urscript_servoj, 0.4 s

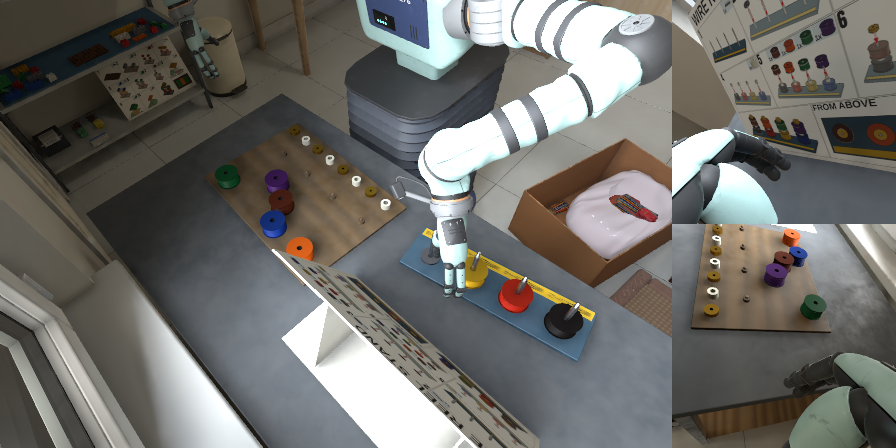R joints 40 94 -24 105 144 -94 12, 423 -366 901, -45 -3 -89, 64 69 -34, 81, tips 13 -10 103, 18 89 104, 3 90 105. L joints 103 95 -105 113 -146 83 -98, 514 452 860, 0 0 -100, -57 -82 0, 66, tips 13 0 105, 20 -78 105, 6 -79 105. Torso joints 159. Base. Camera 873 617 1500, -38 -47 -80, -72 70 -7
servoj([0.6994, 1.6484, -0.4261, 1.8310, 2.5082, -1.6323, 0.2059]) # right
rq_move(0) # right
set_thumb([0.013, -0.010, 0.103]) # right
set_index([0.018, 0.089, 0.104]) # right
set_middle([0.003, 0.090, 0.105]) # right
servoj([1.7892, 1.6589, -1.8391, 1.9657, -2.5458, 1.4549, -1.7166]) # left
rq_move(47) # left
set_thumb([0.013, 0.000, 0.105]) # left
set_index([0.020, -0.078, 0.105]) # left
set_middle([0.006, -0.079, 0.105]) # left
set_torso([0.159])
set_base([0.000, 0.000, 0.0000])

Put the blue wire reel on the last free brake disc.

servoj([0.6960, 1.6449, -0.4278, 1.8294, 2.5045, -1.6300, 0.2033]) # right
servoj([1.8334, 1.3506, -1.8346, 1.8938, -2.5588, 1.6675, -1.5422]) # left
rq_move(46) # left
set_torso([0.161])
set_base([0.000, 0.000, -0.0002])
